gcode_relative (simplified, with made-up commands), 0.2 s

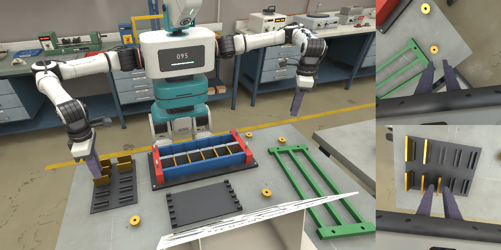R 451 -395 902, 0 0 -100, 100 1 0, 23. L 409 410 983, 0 0 -100, -84 55 0, 23. Base. Camera 1024 -175 1464, -79 17 -59, 24 97 -4

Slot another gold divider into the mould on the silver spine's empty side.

T1 G91 G1 X-0.3 Y-0.5 Z-2.3
